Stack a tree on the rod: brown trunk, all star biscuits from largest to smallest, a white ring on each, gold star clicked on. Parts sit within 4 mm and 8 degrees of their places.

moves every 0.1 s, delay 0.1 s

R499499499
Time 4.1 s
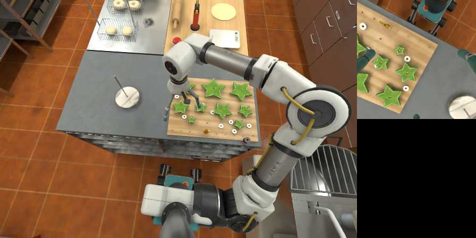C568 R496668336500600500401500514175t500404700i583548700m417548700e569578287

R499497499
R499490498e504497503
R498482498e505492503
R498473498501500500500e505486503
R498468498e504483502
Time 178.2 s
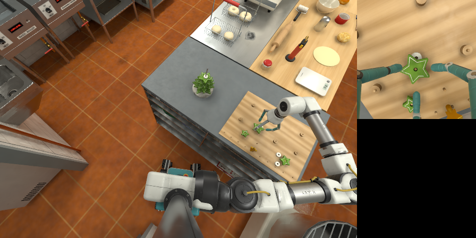C568 R623738332500600499497499400065t500461700i534520700m466519700e640653245

hold
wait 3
R499498500
hold
hold
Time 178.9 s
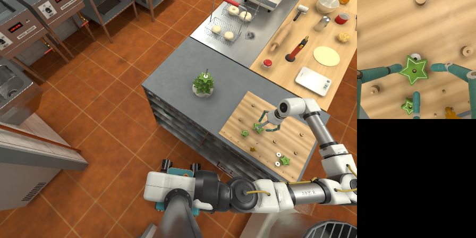C568 R624739332500600500497500400065t500461700i534520700m466519700e641654245

hold
R498504499
R498509499
R498513499
R499514500
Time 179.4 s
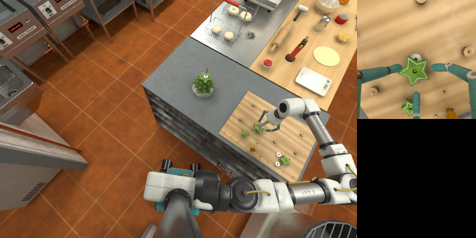C568 R624740332500600500497500400065t500461700i534520700m466519700e641654245

R499514499
R499513499
R499509499
hold
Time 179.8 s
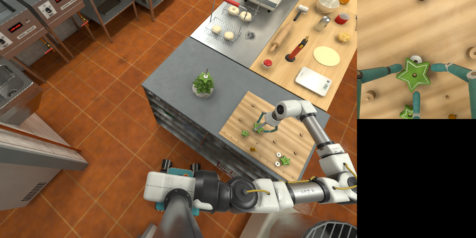C568 R624746332500600500497500400065t500461700i534520700m466519700e641655246

hold
Rt500503500i497498500m503499500
Rt500505500i495497500m504497500
Rt500505500m504497500
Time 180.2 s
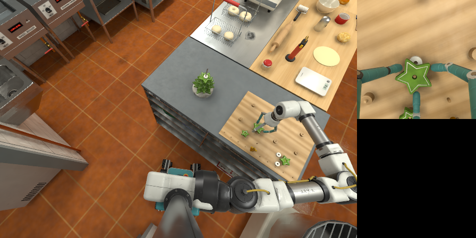C568 R624747332500600500497500400064t500462700i533519700m467519700e641655246

Rt500505500i495497500m504497500
Rt500505500i495497500m505498500
Rt500501500i495497500m505498500
Rt500504499i495497499m504497499
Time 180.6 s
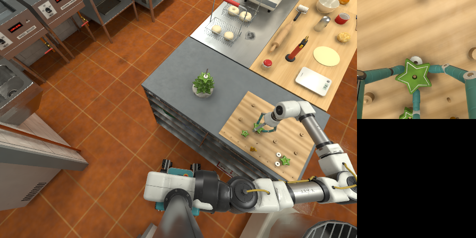C568 R624747332500600500497500400051t500468700i527516700m472517700e641655246

Rt500509498i491494497m508494498
Rt500514496i487491495m511492496
Rt500513497i490491497m510491497
Rt500512497i494490498m507490497
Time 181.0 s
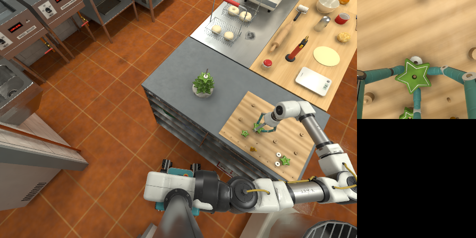C568 R624747332500600500497500400044t500469699i521516698m477516699e640655246

Ri496490499
Ri496490498m505489498
hold
hold
